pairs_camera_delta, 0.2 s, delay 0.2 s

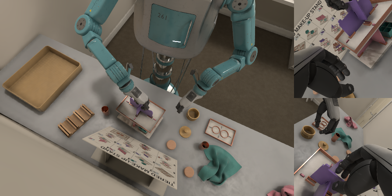R -32 30 869, -3 45 89, 81 53 -24, 17, tips 15 31 125, 24 63 126, 6 64 125. L 185 48 943, -5 44 90, 72 -60 34, 18, tips 15 -30 124, 23 -63 125, 6 -63 125. Base. Camera 1009, 6 -44 -90

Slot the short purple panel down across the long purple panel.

R: position x=-9 y=+14 z=-7 rotation rx=+0.3 ry=-2.3 rz=-1.0 grip=+1 thumb thumb_x=+0 thumb_y=-1 thumb_z=+0 index index_x=-1 index_y=+1 index_z=+0 middle middle_x=+0 middle_y=-1 middle_z=+0 | L: position x=+0 y=+0 z=+0 grip=+1 thumb thumb_x=+0 thumb_y=+0 thumb_z=+0 index index_x=+0 index_y=+0 index_z=+0 middle middle_x=+0 middle_y=+0 middle_z=+0 | base forward=+0 left=+0 turn_left=+0.0
